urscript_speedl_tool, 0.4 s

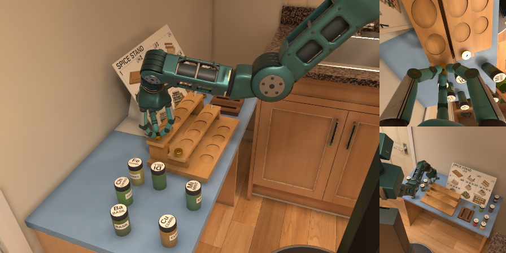R -111 548 766, 0 100 0, 33 0 -94, 12, tips 0 -11 152, 14 8 154, -13 8 153. Base. Camera 680, -2 57 82, 100 3 0

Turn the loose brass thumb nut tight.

speedl(in_tool([0.001, 0.000, -0.018, 0.00, -0.01, 1.28]), a=5)
rq_move(231)
set_thumb([0.000, -0.004, 0.002])
set_index([0.000, 0.000, 0.000])
set_middle([0.000, 0.000, 0.000])
set_base([0.000, 0.000, 0.000])
